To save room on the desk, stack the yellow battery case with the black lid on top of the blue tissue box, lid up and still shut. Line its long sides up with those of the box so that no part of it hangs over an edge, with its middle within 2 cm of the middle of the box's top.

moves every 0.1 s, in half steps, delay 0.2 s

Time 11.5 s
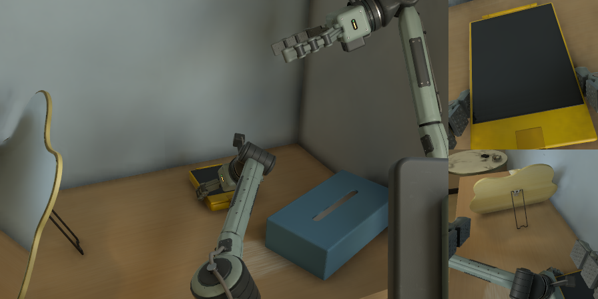C528 R526572477408538488496521598116e596614432 L503669514475572564593500537112e502635392

L500498500500500500490
L500494500502500500490
L500486500
L502472500502502502500
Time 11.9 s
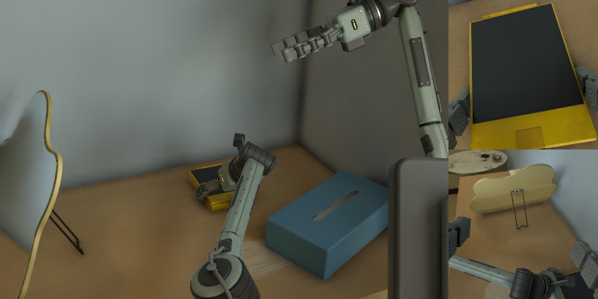C528 R526572477408538488496521598116e596614432 L503669514475572565593500537112e502635392

L506456498502506502500
L508442493502512502500
L513434489502518500500
L523434484502524500500
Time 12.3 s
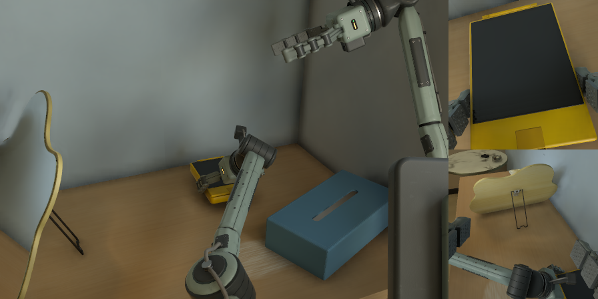C528 R526572477408538488496521598116e596614432 L504662513476571566594500534111e500633391

L532438479500528500500
L538444473498532500500
L544452467498532498500
L551462462498532498500
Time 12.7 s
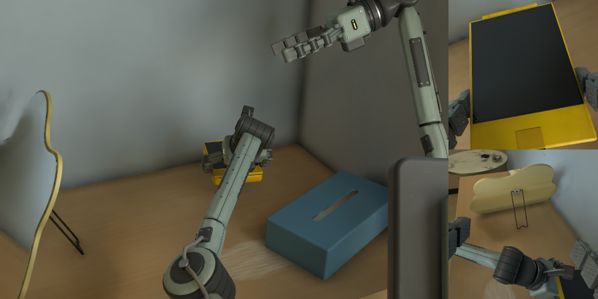C528 R526572477408538488496521598116e596614432 L509648509489570570599500515111e492630389

L557474459498534500500e477512488
L559482457498534500500e481514491
L561488455498532500500e483514491
L561492453498532500500
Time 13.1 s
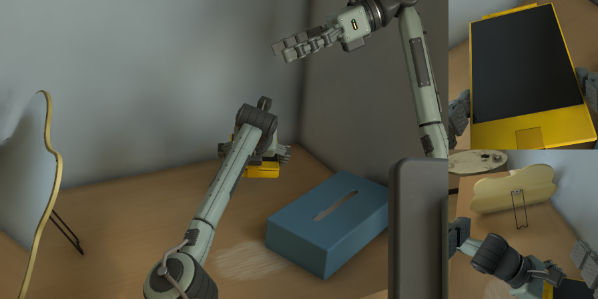C528 R526572477408538488496521598116e596614432 L521641501507571570599500490111e486630386

L563498453498534498500
L561500455498534498500
L563502455500532500500
L565504453500532500500
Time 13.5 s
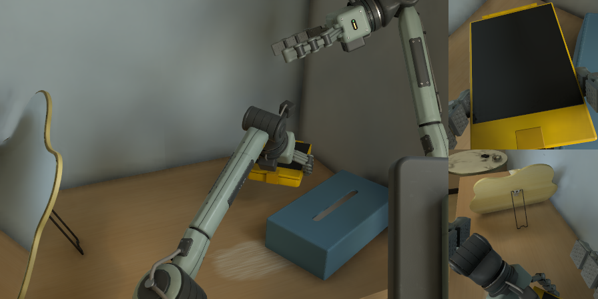C528 R526572477408538488496521598116e596614432 L534639491524572566594500466111e482633384

L563506453500532498500
L559508455498532498500
L553514460498530500500
L547516464500524500500
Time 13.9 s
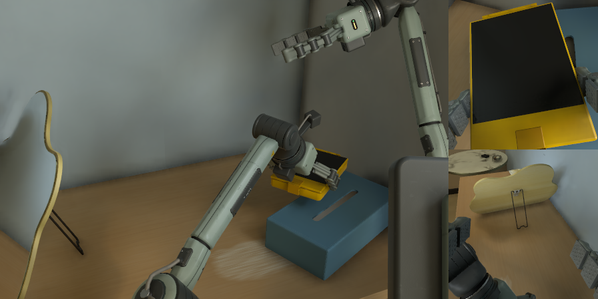C528 R526572477408538488496521598116e596614432 L547640480539571558583500444111e481637383

L538516471500518498500
L525516480500512498500
L515514489500506500500
L508510493
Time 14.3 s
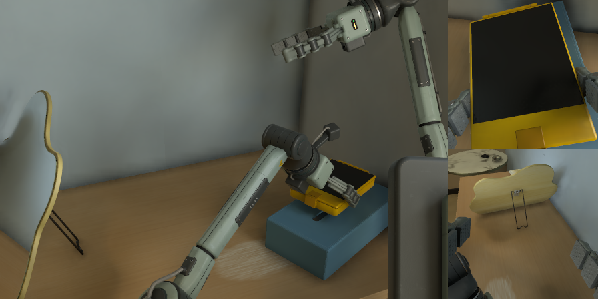C528 R526572477408538488496521598116e596614432 L557644473548571551572500431111e481640383

L504504498498502500500
hold
L500498500500500500500
hold
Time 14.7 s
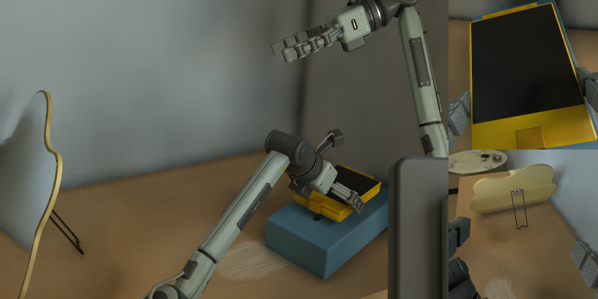C528 R526572477408538488496521598116e596614432 L558646472549572549571500429111e482642383

hold
L498504500
L498510498
L498518498
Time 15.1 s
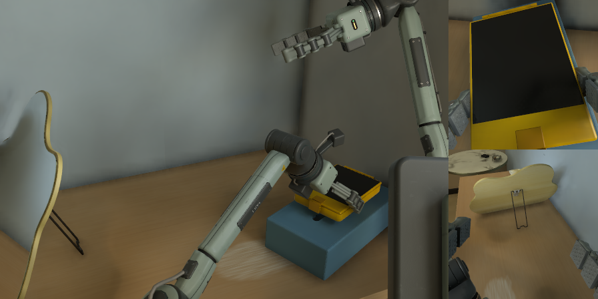C528 R526572477408538488496521598116e596614432 L558646472549572549571500430111e482642383

L500522500
L500516500
L500510500
hold
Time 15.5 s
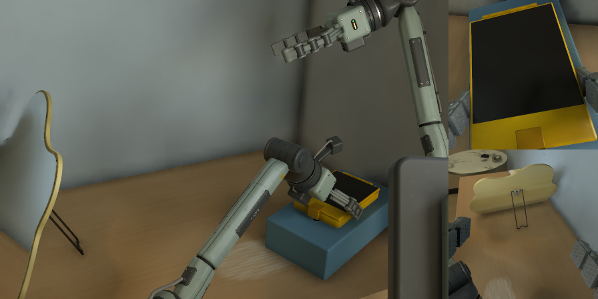C528 R526572477408538488496521598116e596614432 L558650472549572549571500430111e481644382

hold
hold
L500502500502500500510
hold
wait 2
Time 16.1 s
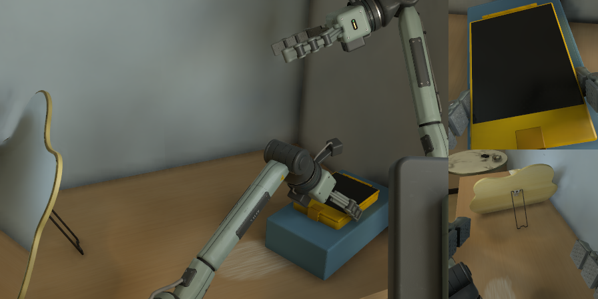C528 R526572477408538488496521598116e596614432 L558650472549572549571500430112e481645382

hold
hold
L498494498
L498482496
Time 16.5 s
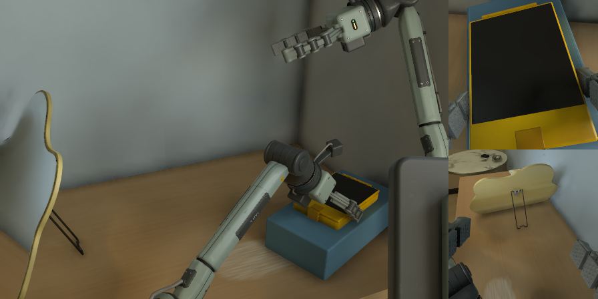C528 R526572477408538488496521598116e596614432 L558651472549572550571500430116e481645382

L493460492
L489438487e498472504
L484424473
L482422455
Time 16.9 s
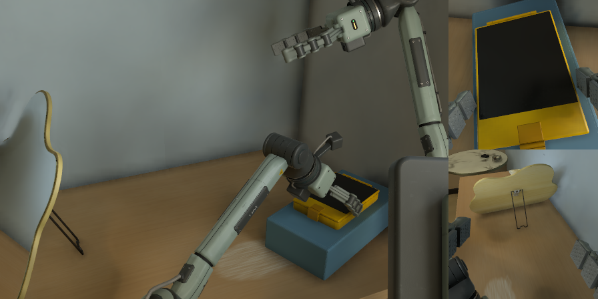C528 R526572477408538488496521598116e596614432 L557645471549571550571501430116e480643382

L480430443
L479446441
L486466451
L491478467
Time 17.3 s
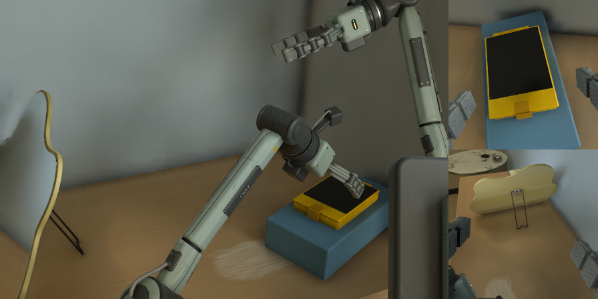C528 R526572477408538488496521598116e596614432 L553629460549571550571501430116e476636381

L495490482
L498498494
hold
hold
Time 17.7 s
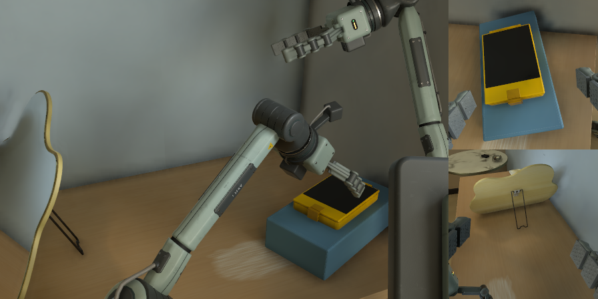C528 R526572477408538488496521598116e596614432 L551624454549571550571501430116e472634378

hold
hold
hold
hold
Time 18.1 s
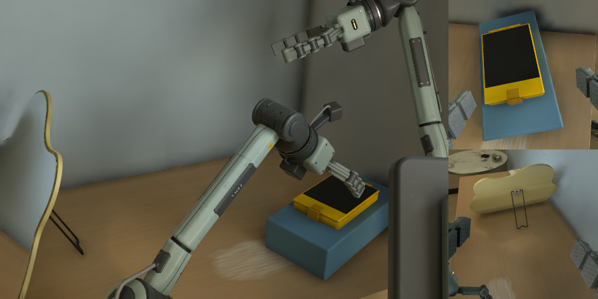C528 R526572477408538488496521598116e596614432 L551625454549572550571500430116e472634378

hold
hold
hold
hold
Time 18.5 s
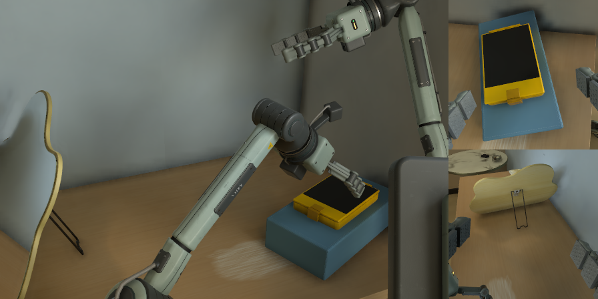C528 R526572477408538488496521598116e596614432 L551625454549572550571500430116e472634378

done
